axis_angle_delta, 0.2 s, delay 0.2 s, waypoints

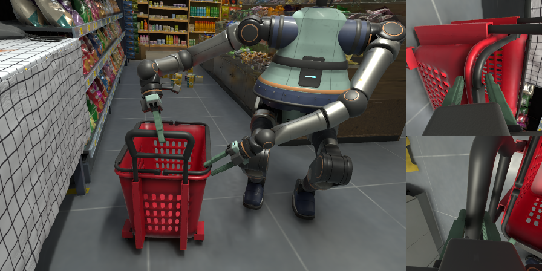R 428 -446 516, 41 37 -84, -84 -20 -50, 23. L 319 -302 372, 5 -78 -62, 15 -61 78, 34. Camera 1171 -154 895, -89 -19 -41, -23 97 5

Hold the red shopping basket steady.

right position: -0.1 -0.1 -6.7; rotation: 0.52 0.21 -0.83 0.2; gripper: 0.0
left position: 0.0 0.2 -0.3; rotation: 0.81 0.10 0.57 0.8; gripper: 0.0
